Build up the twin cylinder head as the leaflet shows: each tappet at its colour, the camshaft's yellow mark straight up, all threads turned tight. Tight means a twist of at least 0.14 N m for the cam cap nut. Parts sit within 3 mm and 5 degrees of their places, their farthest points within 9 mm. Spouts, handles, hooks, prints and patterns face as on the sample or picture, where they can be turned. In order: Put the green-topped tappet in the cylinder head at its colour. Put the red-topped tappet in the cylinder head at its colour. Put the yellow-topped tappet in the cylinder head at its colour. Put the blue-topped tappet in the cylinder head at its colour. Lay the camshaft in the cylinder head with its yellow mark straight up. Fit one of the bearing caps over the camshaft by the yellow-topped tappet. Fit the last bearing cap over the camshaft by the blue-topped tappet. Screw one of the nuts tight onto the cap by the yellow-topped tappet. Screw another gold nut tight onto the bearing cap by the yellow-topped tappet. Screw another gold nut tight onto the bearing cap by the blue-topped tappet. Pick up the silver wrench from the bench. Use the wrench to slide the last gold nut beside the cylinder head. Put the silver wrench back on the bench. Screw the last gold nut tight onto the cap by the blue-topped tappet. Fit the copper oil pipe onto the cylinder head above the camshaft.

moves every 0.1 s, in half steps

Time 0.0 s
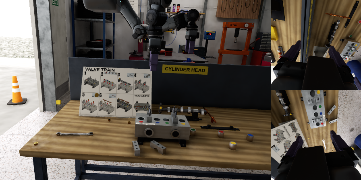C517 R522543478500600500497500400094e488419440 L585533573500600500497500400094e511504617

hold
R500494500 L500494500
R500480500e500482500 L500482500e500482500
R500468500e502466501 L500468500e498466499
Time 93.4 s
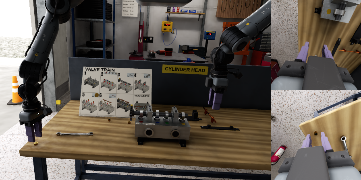C517 R398618444501600500522500598034e419484479 L588578456500600500504500600046e646460454

R498512502500498502500
R502522502
R500526500
R500524500e548536500
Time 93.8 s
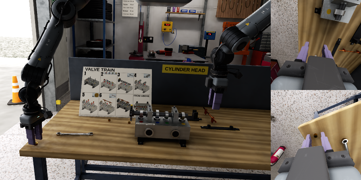C517 R398622444500600500521500598034e426490478 L588578456500600500504500600046e646460454

R500516500
R500506498
hold
hold
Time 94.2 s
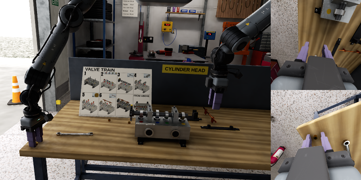C517 R398624444500600500521500598034e431493479 L588578456500600500504500600046e646460454

hold
R500500498
hold
R500500498
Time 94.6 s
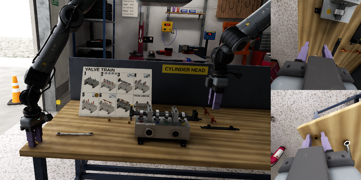C517 R398624444500600500521500598034e431494479 L588578456500600500504500600046e646460454

R500500498
R502500498500500500466
hold
hold
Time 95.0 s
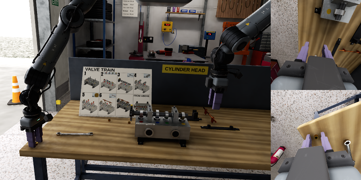C517 R398624443500600500521500598034e432494478 L588578456500600500504500600046e646460454

hold
hold
hold
hold
hold
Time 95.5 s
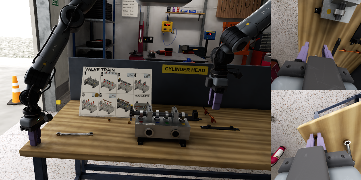C517 R398624443500600500521500598012e432494478 L588578456500600500504500600046e646460454

R500498500
R504490502500498500500
R512478502500496500500
R526464503500492500500
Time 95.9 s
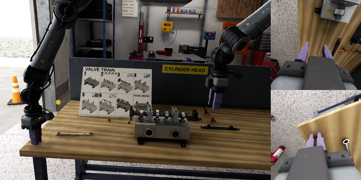C517 R399622443499600500520500598012e424488478 L588578456499600500504500600046e646460454

R546454508500486500500
R571448513500480498500
R589448516502476498500
R599452516502474498500
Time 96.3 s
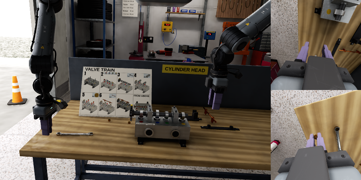C517 R413611446499600500506500600012e410473478 L587578456499600500504500600046e646460454

R603454516502472498500
R603458518500472500500
R603462518500472500500
R605466518502472500500e511488476
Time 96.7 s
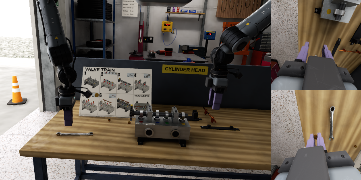C517 R436601449499600499484500599012e408467476 L588578456500600500504500600046e646460454

R605466518502470498500e519492467
R605468518500470498500
R603470518500472500500
R605470518500472500500
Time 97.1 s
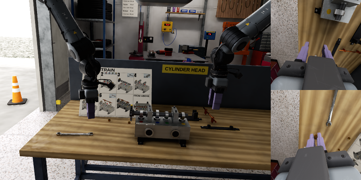C517 R459594453500600500463500593012e413466469 L587578456500600500504500600046e646460454

R605472516500470500500
R605474518502470500500
R605474518502472500500
R607476516500472500500
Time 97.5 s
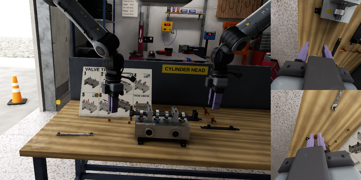C517 R482588457500600500443500582012e424469459 L588578456500600500504500600046e646460454

R607478518500470500500e586512452
R607480518500470500500e594506452
R607480516500470500500
R607482518500470500500
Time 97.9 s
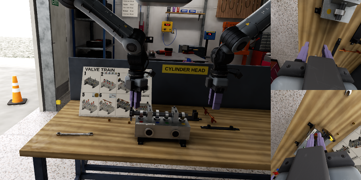C517 R506583461500600500425500566012e445471450 L588578456500600500504500600046e646460454

R607486520500470500500
R607488520500470500500
R607492518500470500500
R607500518500470500500
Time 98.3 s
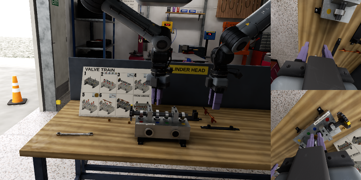C517 R530580465500600500412500547012e468474446 L588578456500600500504500600046e646460454

R603508516500472500500
R585518515500478500500
R561524512500484500500
R532520505500490500500
